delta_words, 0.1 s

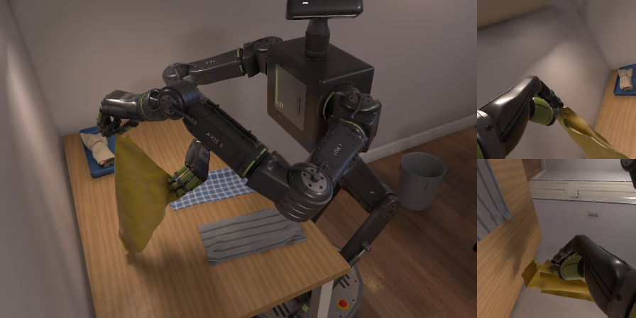R -189 707 797, -73 60 -33, 35 -9 -93, 0, tips 15 39 125, 19 52 126, 4 51 126, -13 47 121, -28 49 110. L -297 476 761, -48 86 20, 79 52 -33, 0, tips 15 -37 123, 21 -48 125, 5 -46 125, -12 -47 122, -28 -49 109. Base. Camera 1672, -2 60 80, 100 4 0

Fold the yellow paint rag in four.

R right 17 up 14 away 8 tipright 4t502522492i500487495m501494497r500500500l500501500 L right 6 up 2 near 10 tipnear 1 ccw 3t501487495i499507496m500504498r500500500l500500500 B500500500
